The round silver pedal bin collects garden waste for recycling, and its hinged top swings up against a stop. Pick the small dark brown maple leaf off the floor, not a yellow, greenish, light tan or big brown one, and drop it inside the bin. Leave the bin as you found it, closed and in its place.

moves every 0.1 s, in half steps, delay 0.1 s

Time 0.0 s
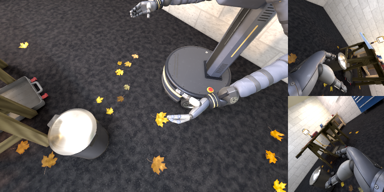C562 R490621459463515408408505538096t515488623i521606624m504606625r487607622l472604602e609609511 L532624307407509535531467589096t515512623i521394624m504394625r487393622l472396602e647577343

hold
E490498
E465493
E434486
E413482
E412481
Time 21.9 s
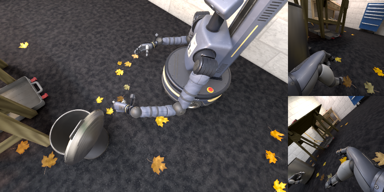C562 R493720479463515408408505538096t515488623i521606624m504606625r487607622l472604602e613713523 L455730361484568571599511512035t515488624i515419625m506456574r490460566l478461560e564714340

L504590539496524489500
L502580534497520492500
L502558525498514495500
L502536516497510497500
L499516506
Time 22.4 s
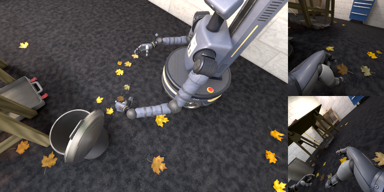C562 R493720479463515408408505538096t515488623i521606624m504606625r487607622l472604602e613713523 L457751370503570571600503493035t515488624i515419625m506456574r490460566l478461560e558714345

hold
hold
hold
L499502508
L494508519
L488516536
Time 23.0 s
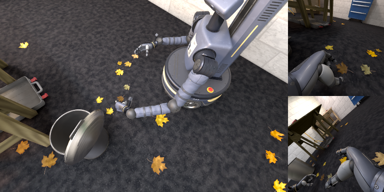C562 R493720479463515408408505538096t515488623i521606624m504606625r487607622l472604602e613713523 L456753371504571570600503492035t515488624i515419625m506456574r490460566l478461560e556713346

L485524548
L482532549500500500500
L487538540
L492534523
L499526508
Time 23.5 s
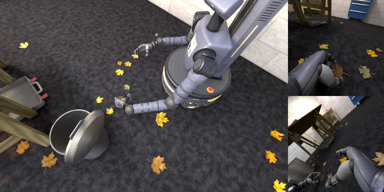C562 R493720479463515408408505538096t515488623i521606624m504606625r487607622l472604602e613713523 L453760382504571571600503492035t515488624i515419625m506456574r490460566l478461560e552714353

L499518502
L500512500
L500506500
hold
hold
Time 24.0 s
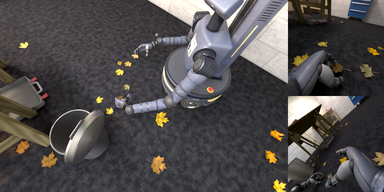C562 R493720479463515408408505538096t515488623i521606624m504606625r487607622l472604602e613713523 L452765383504571571600503492035t515488624i515418625m506456574r490460566l478461560e551714354

L498502499t500496500i499503500
Lt500495500i499505500
L498502499t500495500
L500502500t500496500i500505500
Lt500496500i500505500
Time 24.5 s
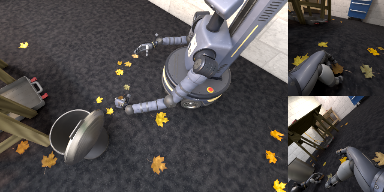C562 R493720479463515408408505538096t515488623i521606624m504606625r487607622l472604602e613713523 L452764383504571571600503492030t515484624i515421625m506456574r490460566l478461560e550713354

Li500505500
Lt500496500i500505500
Lt500496500i500505500
Lt500496500i500505500
Lt500496500i500506500
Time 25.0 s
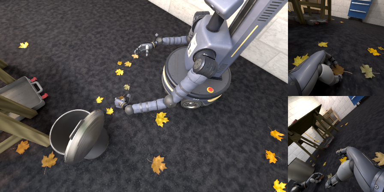C562 R493720479463515408408505538096t515488623i521606624m504606625r487607622l472604602e613713523 L452764383504571571600503492022t515478624i515427626m506456574r490460566l478461560e550713354

Lt500496500i500506500
Lt500496500i499506500
Lt500496500i500506500
Lt500496500i500507499
Lt500496500i500508499
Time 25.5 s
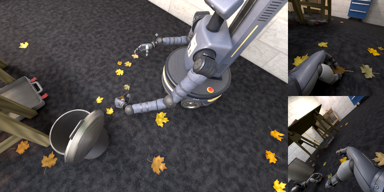C562 R493720479463515408408505538096t515488623i521606624m504606625r487607622l472604602e613713523 L452764383503571571600503492013t515473624i515432626m506456574r490460566l478461560e550713354

Lt500496500i500508499
Lt500496500i500507500
Lt500496500i501507500
Lt500495500i501507500
Lt500495500i501509499
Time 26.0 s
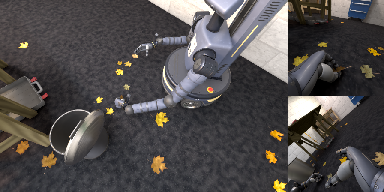C562 R493720479463515408408505538096t515488623i521606624m504606625r487607622l472604602e613713523 L452764383503571571600503492004t515467625i516439627m506456574r490460566l478461560e550713354

Lt499499500
Lt500496498i501509497m500500499r500500499l501500499
Lt500494497i501509496m500500497r500500497l501500497
L502502501t500495498i500506497
L502500501t500494499i500506499m500500497r500500497l500500497
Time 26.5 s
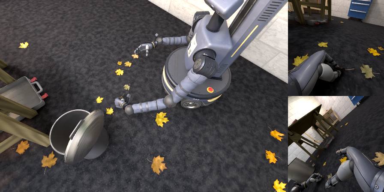C562 R493720479463515408408505538096t515488623i521606624m504606625r487607622l472604602e613713523 L452764383503571571600503492000t515466624i517444626m506456573r490460565l479461559e550713354

L503498499t500495499i500505499m500500497r500499498l500499498
L501496498t501496500
L500494500m500500499
L499492502t500496499m500500501l500500501
L500494500i501504499r500500501
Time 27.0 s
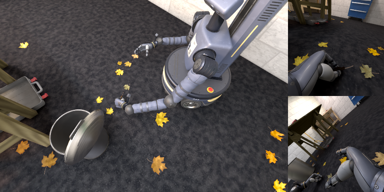C562 R493720479463515408408505538096t515488623i521606624m504606625r487607622l472604602e613713523 L452763383504571571600503492000t516465625i516445626m506456569r490459562l479460556e551714354

L500492500t499497499m500500502
L500492500
L500494500i500504499r500500501
L500494500l500500501
L500490500
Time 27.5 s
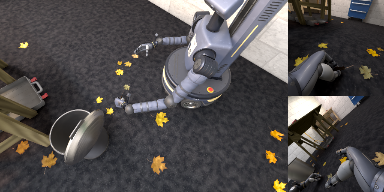C562 R493720479463515408408505538096t515488623i521606624m504606625r487607622l472604602e613713523 L452762383504571571600503492000t515465625i516444626m506456571r490459563l478460557e551714354

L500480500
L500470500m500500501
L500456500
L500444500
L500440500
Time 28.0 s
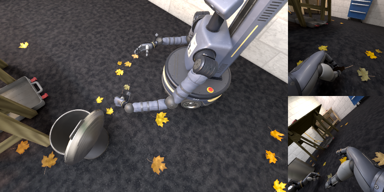C562 R493720479463515408408505538096t515488623i521606624m504606625r487607622l472604602e613713523 L452755383504571571600503492000t515465625i516444626m506456572r490459564l478460558e553714352

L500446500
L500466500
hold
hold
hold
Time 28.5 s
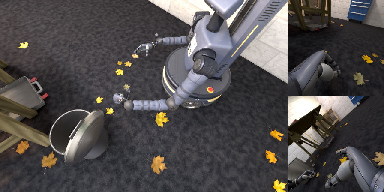C562 R493720479463515408408505538096t515488623i521606624m504606625r487607622l472604602e613713523 L452744383504571570600503492000t515463624i516447626m506456572r490459564l478460558e553714350

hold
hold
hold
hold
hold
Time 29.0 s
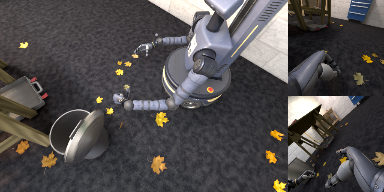C562 R493720479463515408408505538096t515488623i521606624m504606625r487607622l472604602e613713523 L452744383504571571600503492000t515463624i517448625m506456572r490459564l478460558e553714350

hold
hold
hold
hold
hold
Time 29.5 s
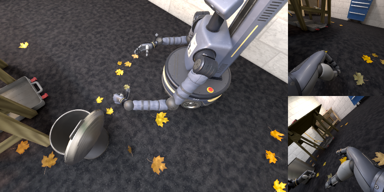C562 R493720479463515408408505538096t515488623i521606624m504606625r487607622l472604602e613713523 L452744383504571571600503492000t515463624i517448625m506456572r490459564l478460558e553714350

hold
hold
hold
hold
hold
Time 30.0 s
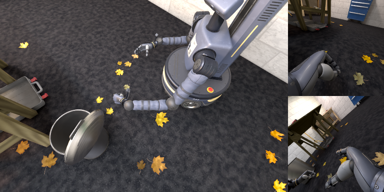C562 R493720479463515408408505538096t515488623i521606624m504606625r487607622l472604602e613713523 L452744383504571571600503492000t515463624i517448625m506456572r490459564l478460558e553714350

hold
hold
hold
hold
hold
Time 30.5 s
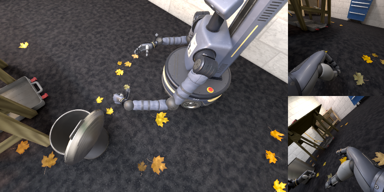C562 R493720479463515408408505538096t515488623i521606624m504606625r487607622l472604602e613713523 L452744383504571571600503492000t515463624i517448625m506456572r490459564l478460558e553714350

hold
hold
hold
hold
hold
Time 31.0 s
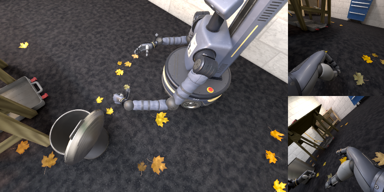C562 R493720479463515408408505538096t515488623i521606624m504606625r487607622l472604602e613713523 L452744383504571571600503492000t515463624i517448625m506456572r490459564l478460558e553714350

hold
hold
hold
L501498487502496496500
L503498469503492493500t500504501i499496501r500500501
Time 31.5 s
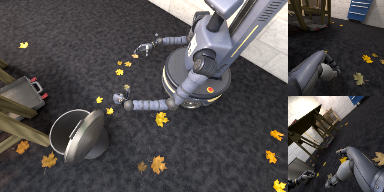C562 R493720479463515408408505538096t515488623i521606624m504606625r487607622l472604602e613713523 L452744383504571571600503492000t515463624i517448625m506456572r490459564l478460558e553714350

L506498442505484489500t500514501i499483501m500500501r500500502l501500501
L510496419507478484500t500522500i498474500m500500502l500500501
L512494400509474480500t500520500i499479500
L513494392510472478500i499485499l500501501
L513494388511470476500i500494499r500501501
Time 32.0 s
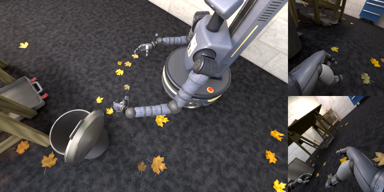C562 R493720479463515408408505538096t515488623i521606624m504606625r487607622l472604602e613713523 L454743363500566575599488510028t515484625i515424626m506456574r490459565l478460559e556712343

L513494388511470476500
L512494389509472475500
L514494390509472475500
L514492390510470478500
L514494390510470478500
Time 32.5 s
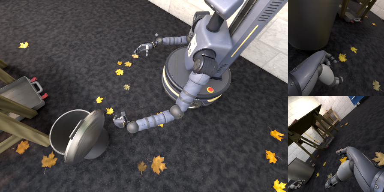C562 R493720479463515408408505538096t515488623i521606624m504606625r487607622l472604602e613713523 L458741332492559580587465534034t515487625i515420625m506456574r490460566l479461559e558707331

L517496394508470477500
L518496396505468478500
L521498400505468480500
L524498403504466482500
L527498409503464484500
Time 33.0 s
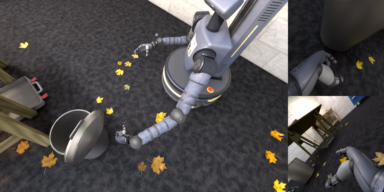C562 R493720479463515408408505538096t515488623i521606624m504606625r487607622l472604602e613713523 L462740304479556580565447554034t515487625i515420625m506456574r490460566l479461559e557699321

L529500416500464485500
L532502422498464486500
L534502430496464489500
L537504436493464490500
L539506443491464491500
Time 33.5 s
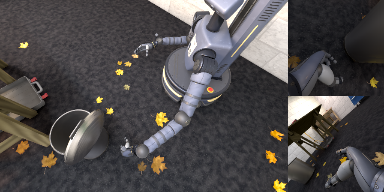C562 R493720479463515408408505538096t515488623i521606624m504606625r487607622l472604602e613713523 L470740282460560569537441572034t515487625i515420625m506456574r490460566l479461559e562695315

L541506453490464493500
L541508462487464494500
L543510469486464496500
L543510473484464497500
L543512482481466498500
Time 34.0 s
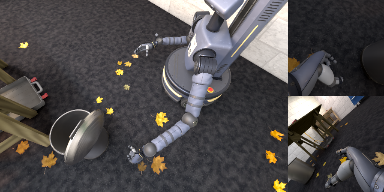C562 R493720479463515408408505538096t515488623i521606624m504606625r487607622l472604602e613713523 L481743270444569546506449586034t515487625i515420625m506456574r490460566l479461559e575699315

L543514486481466498500
L546514490480466500500
L545512492480468500500
L543514493480468500500
L543514491478466499500
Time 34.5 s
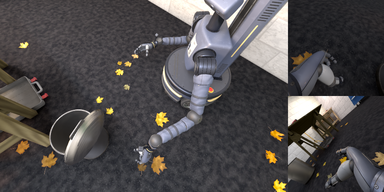C562 R493720479463515408408505538096t515488623i521606624m504606625r487607622l472604602e613713523 L493746265435575513478465591034t515487625i515420625m506456574r490460566l479461559e587707323

L543516493478466499500
L543516493480468500500
L541516492480468500500
L542514490478468499500
L539514491480468500500
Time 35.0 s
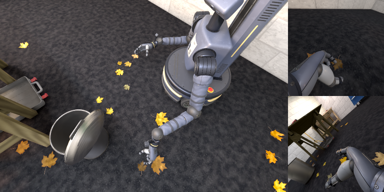C562 R493720479463515408408505538096t515488623i521606624m504606625r487607622l472604602e613713523 L504750261437574479450482585034t515487625i515420625m506456574r490460566l479461559e590714336

L534514493482472501500e499512526
L525510494487480499500e501504512
L515506496492488499500e499502508
L507502499496494500500e498502505
hold
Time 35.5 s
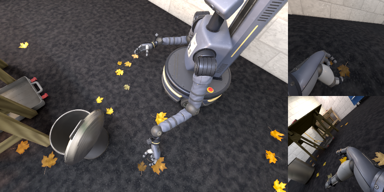C562 R493720479463515408408505538096t515488623i521606624m504606625r487607622l472604602e613713523 L512753259443571458435492576034t515487625i515420625m506456574r490460566l479461559e590717342

hold
hold
L497504492
L491508481
L481516465
L476524452
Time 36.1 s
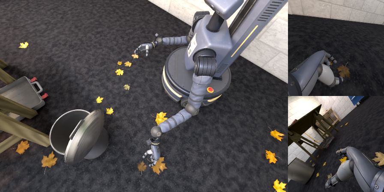C562 R493720479463515408408505538096t515488623i521606624m504606625r487607622l472604602e613713523 L511754257443570458435492576034t515487625i515420625m506456574r490460566l479461559e589717341

L476532452
L480536461
L488534477
L494528493
L498518499
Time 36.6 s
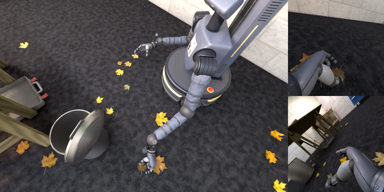C562 R493720479463515408408505538096t515488623i521606624m504606625r487607622l472604602e613713523 L505762247443570458435492576034t515487625i515420625m506456574r490460566l479461559e578714336

L500514500
hold
hold
Lt499500499
Lt498500499
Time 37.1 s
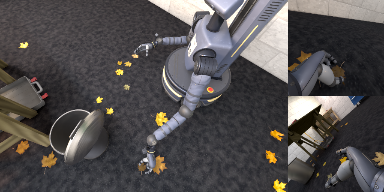C562 R493720479463515408408505538096t515488623i521606624m504606625r487607622l472604602e613713523 L505765246443570458435492576034t516487625i515420625m506456574r490460566l479461559e577714336

Lt498494499i500504500
L499502502t498495500i500505500
Li500505500
L499502502t498496500i500505500
Lt498496500i500505500
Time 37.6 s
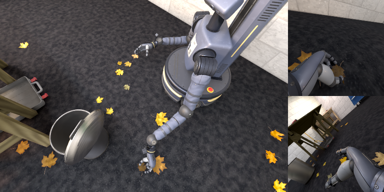C562 R493720479463515408408505538096t515488623i521606624m504606625r487607622l472604602e613713523 L505765247443570458435492576029t517484624i515424625m506456574r490460566l479461559e577714336

Lt498496500
Lt498496500i500504500
Lt498496500i500504500
Lt498496500i500504500
Lt498495500i500504500
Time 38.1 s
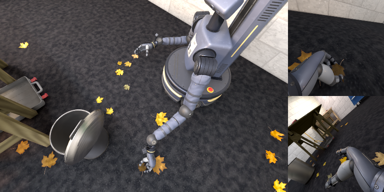C562 R493720479463515408408505538096t515488623i521606624m504606625r487607622l472604602e613713523 L505765247443570458435492576022t517480625i515430625m506456574r490460566l479461559e577714336

Lt498495500i500504500
Lt498495500i500505500
Lt498494500i500505500
Lt497494500i500505500
Lt497494499i500505500
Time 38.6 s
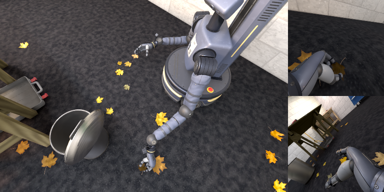C562 R493720479463515408408505538096t515488623i521606624m504606625r487607622l472604602e613713523 L505765247443570458435492576014t518476625i516436625m506456574r490460566l479461559e577714336

Lt497493499i500503500
Lt497494498i500504499r500500499
Lt498491498i501507498m500500497r500500497l501499498
hold
Lt498491498i501506498m500500497r500500497l501500497
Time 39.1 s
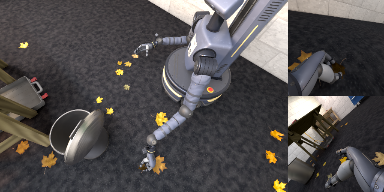C562 R493720479463515408408505538096t515488623i521606624m504606625r487607622l472604602e613713523 L505765247443570458435492576009t518472625i516440625m506456573r490460565l479461559e577714336

Lm500500497r500500497l500500498
L500502500i500502499m500500497r500500497l500500498
L502500501m500500497r500500497l500500498
L503498499m500500497r500499498l500500498
L501496498t498496499l500499498
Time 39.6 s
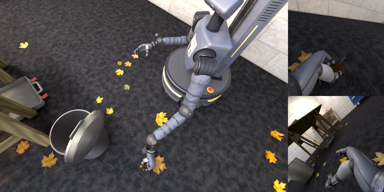C562 R493720479463515408408505538096t515488623i521606624m504606625r487607622l472604602e613713523 L505765247443570458435492576002t518468624i516445624m506456568r491460561l479460555e577714336

L498494499t498499500
L498492499t499500500i500500501r499499500l500499500e503498493
L500492500m500500501
L500492500t499498500l500500501
L500494500i500501500m500500502r500500501
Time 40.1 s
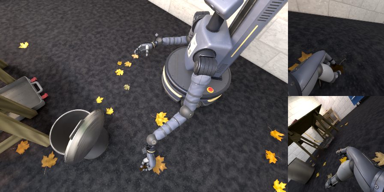C562 R493720479463515408408505538096t515488623i521606624m504606625r487607622l472604602e613713523 L505763247443570458435492576001t516467624i516444625m506456566r490459559l478459554e578714335

L500494500t500497500i500502500
L500494500
L500490500t500497499i500503499
L500480500
L500470500t500497499
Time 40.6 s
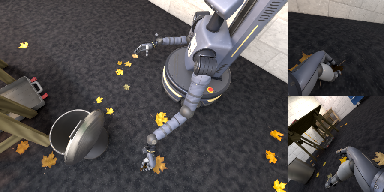C562 R493720479463515408408505538096t515488623i521606624m504606625r487607622l472604602e613713523 L505761247443570458435493576000t515465624i516445625m506456568r490459560l478459554e578714335

L500456500
L500442500
L500440500
L500446500e508494488
L500468500
